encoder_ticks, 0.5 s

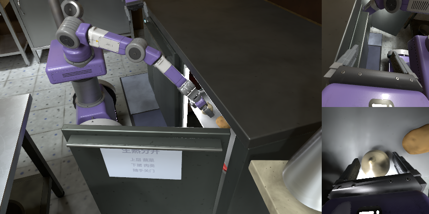R joints 27 87 -24 38 62 23 103, 648 -441 463, 59 0 -81, -1 -100 0, 94. L joints -6 17 -2 122 45 47 57, 387 10 854, 3 -77 -63, -100 3 -8, 94. Torso joints 17. Camera 170 -1304 1321, 18 73 -65, 96 -27 -4
2355,3041,1770,2480,2752,2307,3218,94,1976,2242,2022,3434,2563,2577,2692,94,17

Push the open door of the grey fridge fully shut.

2368,2906,1851,2664,2782,2265,3082,94,1976,2241,2022,3434,2563,2577,2692,94,17
